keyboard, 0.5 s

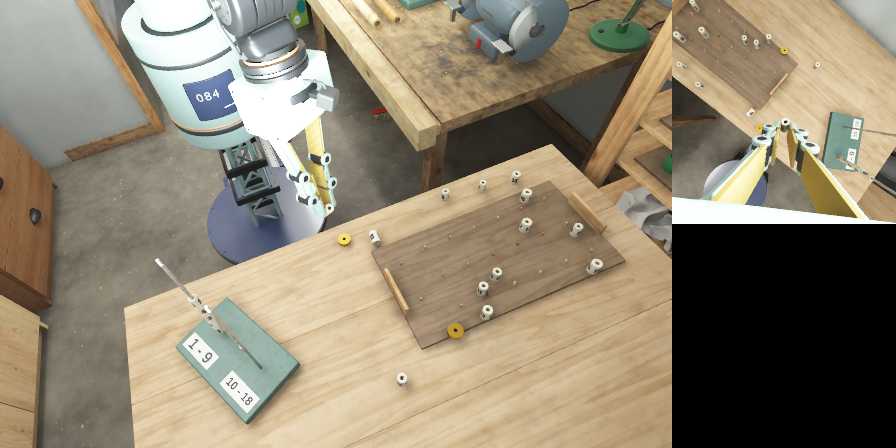R -93 558 451, 10 98 -17, -61 -7 -79, 14. Camera 805, -10 81 58, 99 12 0

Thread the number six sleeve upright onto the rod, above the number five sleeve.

> a55 r35 s31 k9 e29 l12 x14
